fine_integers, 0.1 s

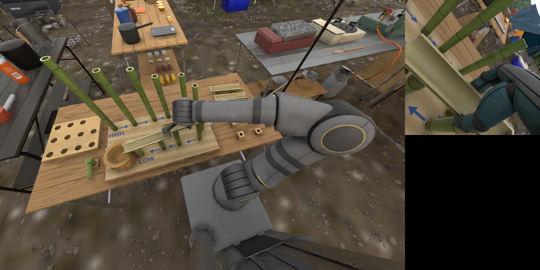R 351 94 194, 1 -15 -99, 100 -3 1, 40, tips 13 11 104, 18 63 105, 4 64 105. Base. Head -17 59. Camera 4 139 653, 50 -15 -85, -29 -96 0
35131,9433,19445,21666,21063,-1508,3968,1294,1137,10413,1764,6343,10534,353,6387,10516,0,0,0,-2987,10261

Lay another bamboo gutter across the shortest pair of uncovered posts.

35131,9427,19418,21662,21068,-1505,2472,1360,2439,10213,1741,5493,10382,361,5909,10381,-7,-4,0,-2964,10266
